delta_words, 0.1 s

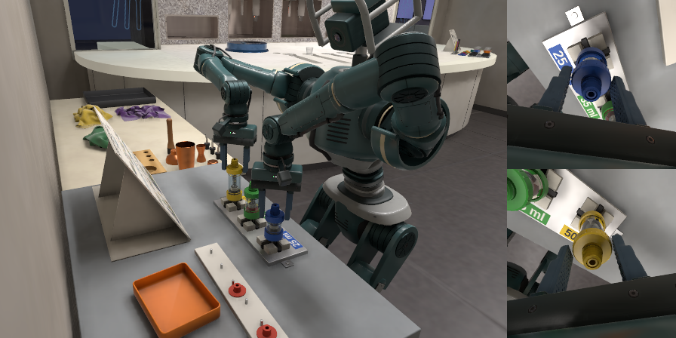R -41 410 940, 0 100 0, -97 0 23, 51. L 63 444 747, 0 100 0, -99 0 13, 49. Base. Camera 548, 1 41 91, 100 -3 0

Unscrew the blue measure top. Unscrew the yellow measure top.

R right 0 tipaway 0 open 9 L right 0 tipaway 0 open 11 B500500500
